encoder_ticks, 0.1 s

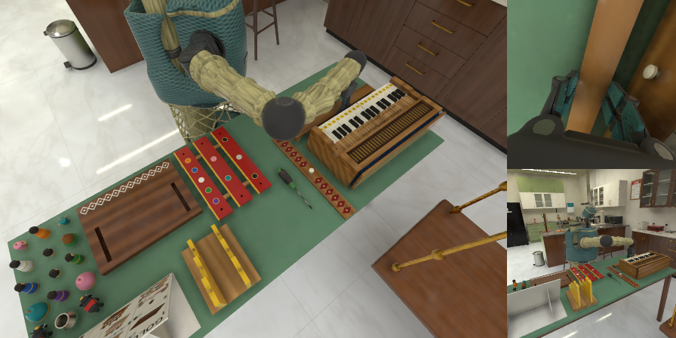R joints 111 43 68 115 101 77 19, 660 -129 41, 0 0 -100, 75 -66 0, 52. Torso joints 456. Base. Camera 481 -998 890, -12 47 -87, 97 23 -1
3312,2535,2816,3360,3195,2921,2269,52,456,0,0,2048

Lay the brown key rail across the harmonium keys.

3312,2536,2817,3361,3198,2921,2267,30,456,0,0,2048
